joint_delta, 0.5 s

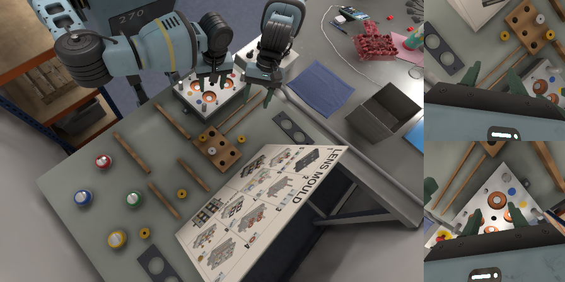R joints 127 6 -93 88 -85 88 -75, 480 43 102, 6 -1 -100, -38 -92 -1, 58. L joints 112 36 -77 93 81 -75 11, 610 128 102, 30 -30 -91, -71 -71 0, 58. Torso joints 387. Base. Camera 837 -252 712, -29 27 -92, 57 82 6

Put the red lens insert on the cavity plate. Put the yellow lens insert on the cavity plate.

R503578477405420476244500 L499470497504483497535500 B500500500
